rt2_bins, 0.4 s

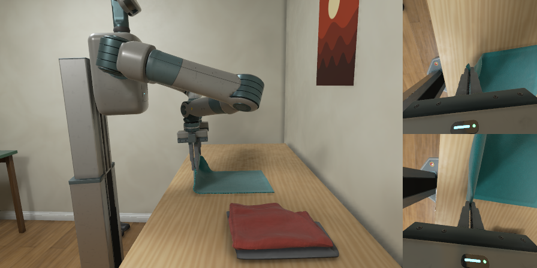R 322 -20 924, 3 0 -100, 99 -13 3, 5. L 356 228 924, 3 0 -100, 99 -13 3, 5. Base. Camera 264 -1111 1276, 8 98 -18, 99 -9 -4

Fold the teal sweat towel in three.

0 159 124 109 125 116 128 247 153 125 107 125 116 128 254 128 128 128
